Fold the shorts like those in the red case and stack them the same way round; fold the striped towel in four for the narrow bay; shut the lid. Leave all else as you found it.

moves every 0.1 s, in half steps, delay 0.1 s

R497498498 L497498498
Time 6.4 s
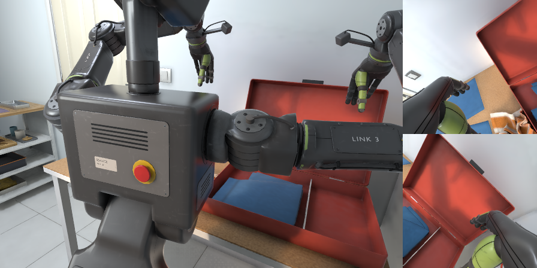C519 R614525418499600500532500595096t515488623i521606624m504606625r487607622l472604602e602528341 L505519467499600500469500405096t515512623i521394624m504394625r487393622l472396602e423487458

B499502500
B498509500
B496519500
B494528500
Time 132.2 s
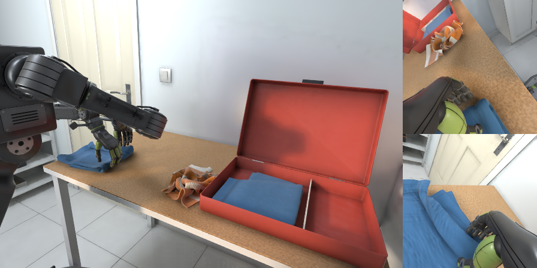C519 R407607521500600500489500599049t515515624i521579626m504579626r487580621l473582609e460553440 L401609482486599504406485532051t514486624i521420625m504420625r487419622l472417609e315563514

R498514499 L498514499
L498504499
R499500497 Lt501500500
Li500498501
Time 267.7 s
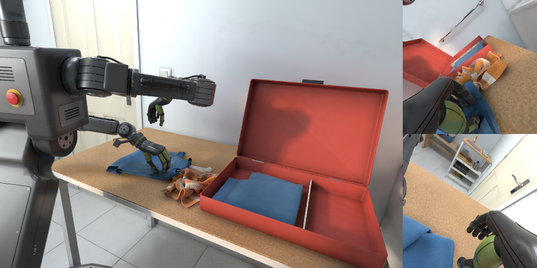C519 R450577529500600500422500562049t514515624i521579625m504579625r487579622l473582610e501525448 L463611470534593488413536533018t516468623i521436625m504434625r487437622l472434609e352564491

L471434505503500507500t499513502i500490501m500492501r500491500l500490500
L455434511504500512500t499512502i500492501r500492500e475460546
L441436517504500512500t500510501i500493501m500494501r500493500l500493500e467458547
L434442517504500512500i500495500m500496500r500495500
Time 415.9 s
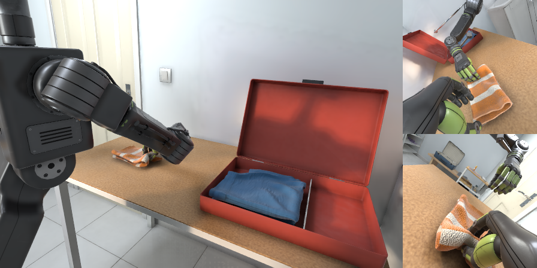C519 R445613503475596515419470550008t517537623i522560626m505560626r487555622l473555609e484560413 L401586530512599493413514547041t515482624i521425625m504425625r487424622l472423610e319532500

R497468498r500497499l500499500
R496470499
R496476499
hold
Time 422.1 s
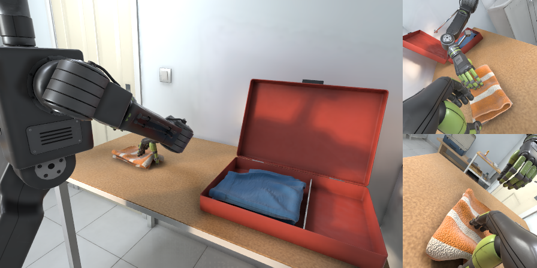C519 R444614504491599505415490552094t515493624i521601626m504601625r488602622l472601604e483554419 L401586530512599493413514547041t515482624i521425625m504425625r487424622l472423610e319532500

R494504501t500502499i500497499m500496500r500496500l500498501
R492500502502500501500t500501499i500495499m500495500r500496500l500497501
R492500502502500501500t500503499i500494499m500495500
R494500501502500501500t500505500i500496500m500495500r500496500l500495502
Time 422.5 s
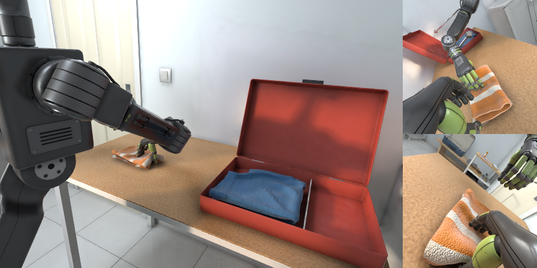C519 R442615505490599506415488552084t515497624i521597626m504596625r488597622l473596607e481555420 L401586530512599493413514547041t515482624i521425625m504425625r487424622l472423610e319532500

R494500501502500501500t500505500i500494500m500495500r500496500
R494500501501500503500t500506500m500495500r500496500l499497501
R493500500501500503500t500506500i500495500m500495500r500496500
R493500500t500506500i500494500m500495500r500492500l500497500
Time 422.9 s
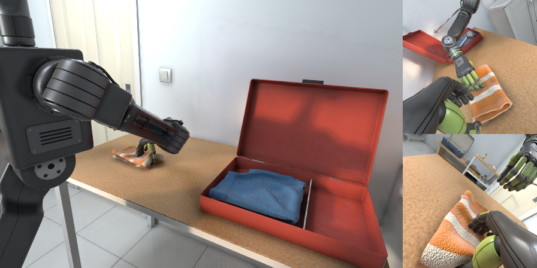C519 R441615506488599507415486552075t515501624i521592625m504590625r488593622l473590609e480555420 L401586530512599493413514547041t515482624i521425625m504425625r487424622l472423610e319532500

R493500500502500501500t500506500i500494500m500495500r500496500
R494500501502500504500t500505500i500494500m500495500r500493500l499501499e495496504
R494500501502500504500t500506500i500494500m500495500e497494505
R494502501502500504500i500494500m500496500r500495500l499508498e494496506
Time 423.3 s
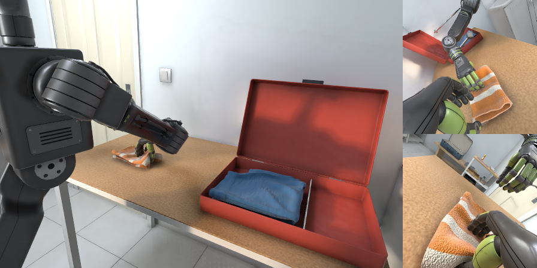C519 R439615507486599508416484552063t515506624i521585625m504583625r488585622l474583611e479555421 L401586530512599493413514547041t515482624i521425625m504425625r487424622l472423610e319532500

R496502499t500506500i500495500r500496500e495498504
hold
hold
Rt500507500
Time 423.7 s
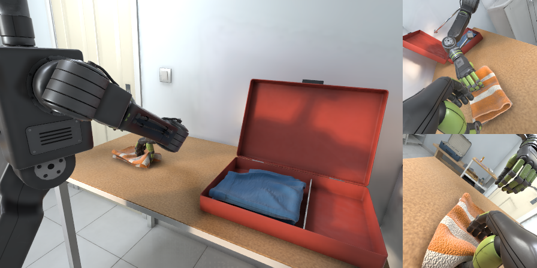C519 R439615507485598509416482551057t515508624i521581625m504580625r488580622l473590609e479555422 L401586530512599493413514547041t515482624i521425625m504425625r487424622l472423610e319532500

R499502497502500501500i500495500m500496500r500496500
R497502498502500504500
R497500498504500505500t500509500i500495500m500496500r500495500
R497502498503500507500t500511500i500495500m500496500r500496500e497500501
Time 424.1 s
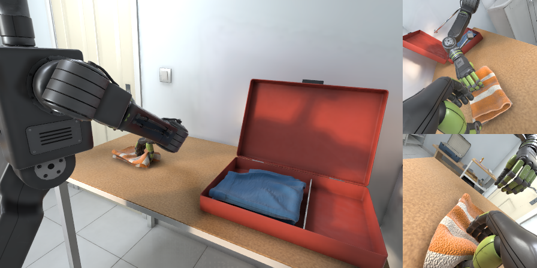C519 R438615508483598510416480551051t515511624i521578625m504577625r488577622l473591609e479555421 L401586530512599493413514547041t515482624i521425625m504425625r487424622l472423610e319532500

R496502499503500507500t500508500i500495500m500496500r500494500e498496503
R494502498505500508500t500510500i500495500m500496501e496500502
R494502498505500508500t500507500i500495500m500496500r500494500
R496504499505500508500t500510500i500495500m500496500
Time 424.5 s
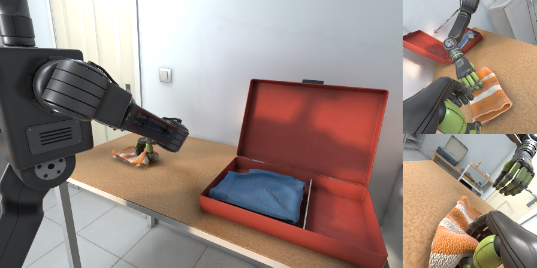C519 R437615508479597513417475551039t515518624i521573626m504572625r488571622l473591609e479555421 L401586530512599493413514547041t515482624i521425625m504425625r487424622l472423610e319532500

R494504498506500509500i500494500m500495500r500495499e493506500
R494504498506500509500t500505500i500494500m500495500
R494504498505500508500t501506500i500493500m500495500r500494500
Ri500493500m500495500
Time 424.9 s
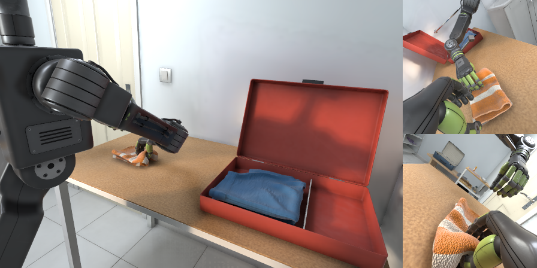C519 R437614509474595516419470550033t515521625i521568626m504569626r488567622l473591609e479555421 L401586530512599493413514547041t515482624i521425625m504425625r487424622l472423610e319532500

Rt500508499i500492499m500495500r500495500
Rt500504499i500491499m500494500r500494499
Ri500491499m500494499r500494499
Rt500504499i499494499m500493499r500494500
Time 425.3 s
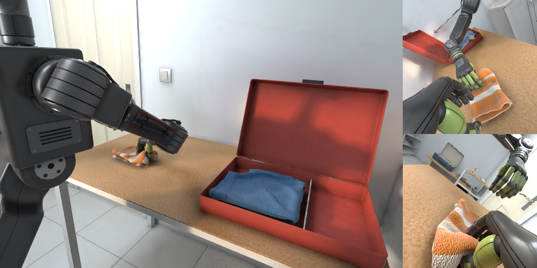C519 R436614509473595517419468549029t515518625i522562626m504563626r488561622l473591609e479556421 L401586530512599493413514547041t515482624i521425625m504425625r487424622l472423610e319532500

Rt500503499i499498499m500493499r500494500
Rr500494499
Rt501503500m500493499r500493499
R501508496t501512499i500492498m500496498r500496499
Rt502524495i500486495m500494496l500499500
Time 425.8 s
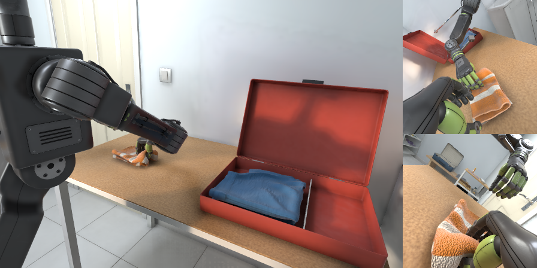C519 R436614509473595517419468549029t514516624i521561626m504559627r487556623l472591609e479556421 L401586530512599493413514547041t515482624i521425625m504425625r487424622l472423610e319532500

Rt503535490i499481493m501491495r500497499
Rr501494497l500498501
Rl501497501
Ri499484494m500492497l501498501
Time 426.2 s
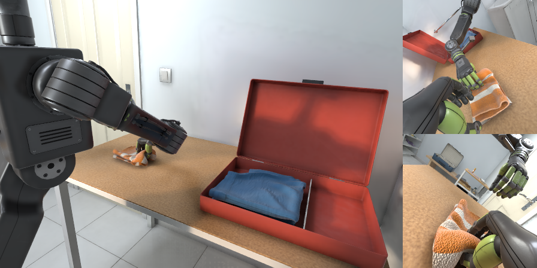C519 R436615509472595517419467549016t518526623i521556625m504557624r487555622l472589609e478556421 L401586530512599493413514547041t515482624i521425625m504425625r487424622l472423610e319532500

Rt500527491m500492497l501500500
Ri499483493m500491497
Rt500528491i500482493m501491497l500501500
Rm501491497
Rt500529490m501490497
